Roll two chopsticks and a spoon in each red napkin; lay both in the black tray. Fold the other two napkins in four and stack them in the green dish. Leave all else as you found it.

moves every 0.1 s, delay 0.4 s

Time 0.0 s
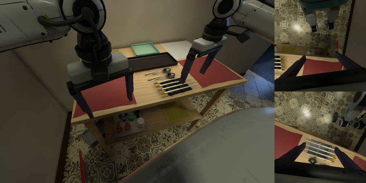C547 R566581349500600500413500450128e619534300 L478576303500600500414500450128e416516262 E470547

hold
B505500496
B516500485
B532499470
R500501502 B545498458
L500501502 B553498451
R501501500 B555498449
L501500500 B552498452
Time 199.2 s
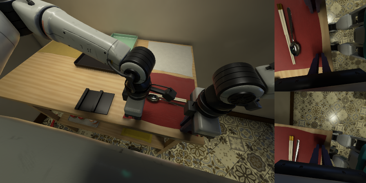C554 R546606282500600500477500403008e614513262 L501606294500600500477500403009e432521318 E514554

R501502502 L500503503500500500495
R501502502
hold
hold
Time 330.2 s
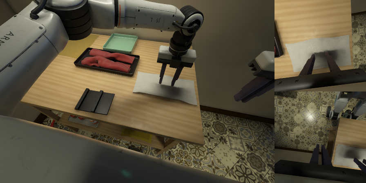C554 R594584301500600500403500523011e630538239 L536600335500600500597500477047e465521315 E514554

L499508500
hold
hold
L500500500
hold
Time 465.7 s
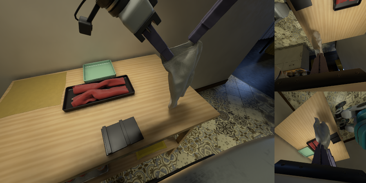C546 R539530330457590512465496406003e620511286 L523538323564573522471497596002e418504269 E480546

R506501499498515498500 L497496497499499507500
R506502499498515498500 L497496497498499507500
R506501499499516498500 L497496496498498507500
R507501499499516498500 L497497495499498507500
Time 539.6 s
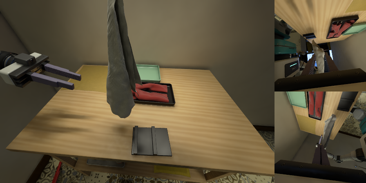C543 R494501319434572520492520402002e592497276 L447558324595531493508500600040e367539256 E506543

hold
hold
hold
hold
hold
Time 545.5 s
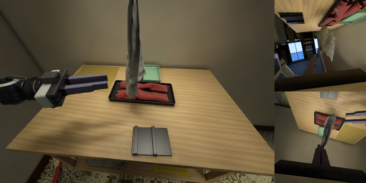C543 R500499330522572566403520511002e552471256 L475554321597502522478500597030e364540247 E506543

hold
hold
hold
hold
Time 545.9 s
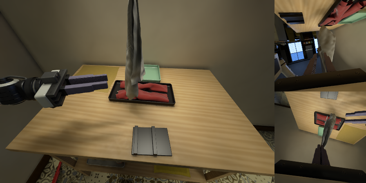C543 R500499330522572566403520511002e552471256 L475554321597502522478500597030e364540247 E506543

hold
hold
hold
hold
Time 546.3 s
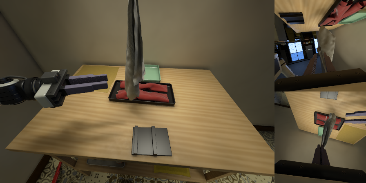C543 R500499330522572566403520511002e552471256 L475554321597502522478500597030e364540247 E506543

hold
hold
hold
hold
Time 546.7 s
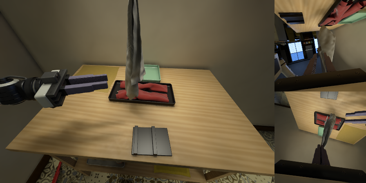C543 R500499330522572566403520511002e552471256 L475554321597502522478500597030e364540247 E506543

hold
hold
hold
hold
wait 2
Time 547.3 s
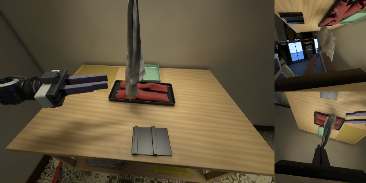C543 R500499330522572566403520511002e552471256 L475554321597502522478500597030e364540247 E506543

hold
hold
hold
hold
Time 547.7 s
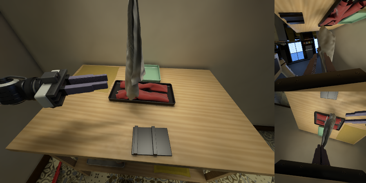C543 R500499330522572566403520511002e552471256 L475554321597502522478500597030e364540247 E506543

L502500500500499500500
L506500499
L510501498500498499500
L514503498500496499500
L515503498500496500500
L516502497501496500500
L517503497501496499500
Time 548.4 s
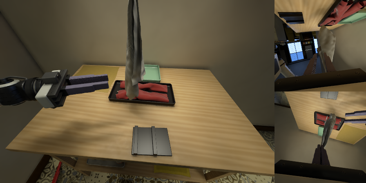C543 R500499330522572566403520511002e552471256 L477554321597502523477500597030e364541248 E506543

L517503497500496499500
L516503499500497499500
L516502501500498500500e503503513
L516501503500499500500
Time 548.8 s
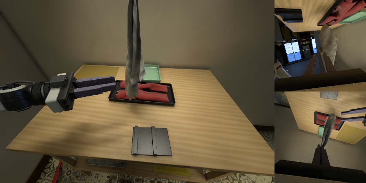C543 R500499330522572566403520511002e552471256 L484555319596501529471500596030e365542250 E506543

L516499505
L515500506
L515500506
L515500505
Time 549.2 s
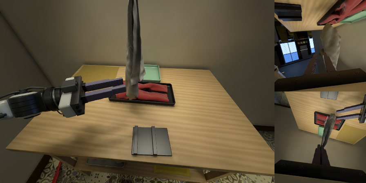C543 R500499330522572566403520511002e552471256 L491556319594500533467500594030e367544256 E506543

L514500505
L511500504
L507500502
hold
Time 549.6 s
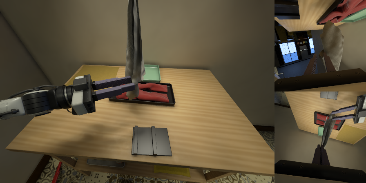C543 R500499330522572566403520511002e552471256 L498556322594500533467500594030e370548263 E506543

L500500500
hold
hold
hold
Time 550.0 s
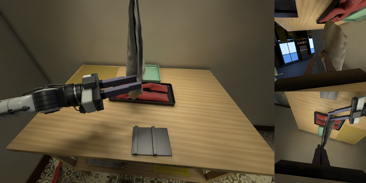C543 R500499330522572566403520511002e552471256 L502556323594500533467500594030e372550266 E506543

hold
hold
hold
hold
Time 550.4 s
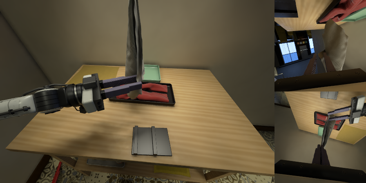C543 R500499330522572566403520511002e552471256 L502556323594500533467500594030e372550266 E506543

hold
hold
hold
hold
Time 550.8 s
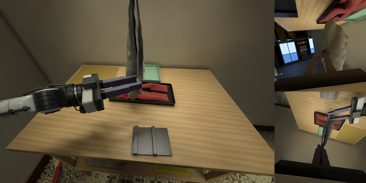C543 R500499330522572566403520511002e552471256 L502556323594500533467500594030e372550266 E506543

R500500500500501500500
R500500500500502500500
R500501500500504500500
R500501500500506500500
R500500501500506500500
R500500501500506500500
R500500500500507499500e488505504
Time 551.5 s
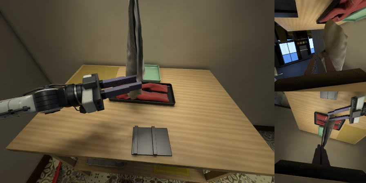C543 R500499330524572565403519514002e551471256 L502556323594500533467500594030e372550266 E506543

R500500500500507499500
R499500501500506500500
R500500501501506500500
R501500500501507500500
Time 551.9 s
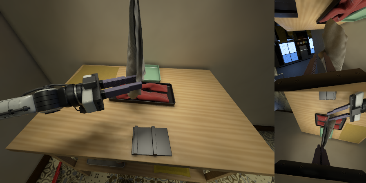C543 R500499330529572563404520522002e547472257 L502556323594500533467500594030e372550266 E506543

R500500500500506500500e488508505
R500500501500504500500
R500500501500502500500
hold
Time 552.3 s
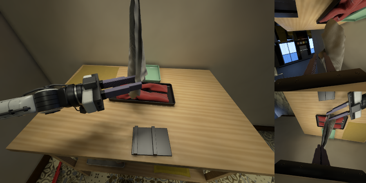C543 R500499330536572560407520532002e540474258 L502557323594500533467500594030e372550266 E506543

L500500500
hold
hold
hold
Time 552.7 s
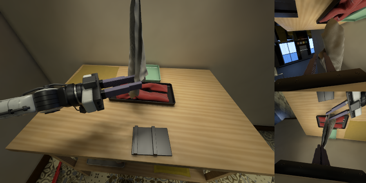C543 R500499330538572558409520536002e538476259 L502556323594500533467500594030e372550266 E506543

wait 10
L500500500500500500470
hold
hold
hold
hold
hold
hold
hold
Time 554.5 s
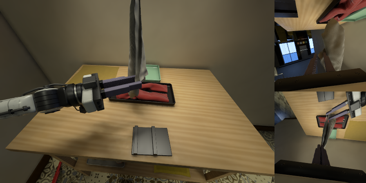C543 R500499330538572558409520536002e538476259 L502556323594500533467500594005e372550266 E506543

hold
hold
hold
hold
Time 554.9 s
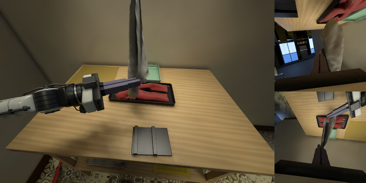C543 R500499330538572558409520536002e538476259 L502556323594500533467500594002e372550266 E506543

hold
R500501500499498500500 L497499500500500501500
R501502499499496500500 L494498500500501503500
R502502498499494500500 L490497500500502505500
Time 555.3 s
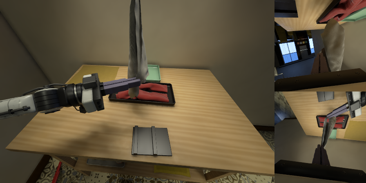C543 R500499330538572558409520536002e538476259 L502556323594500533467500594002e372550266 E506543

R502502498499492501500 L486497501500503506500
R502503498498490501500 L483496500500504507500
R502504498497488501500 L480495500500504508500e494475486
R502504498497487501500 L479495501500504508500
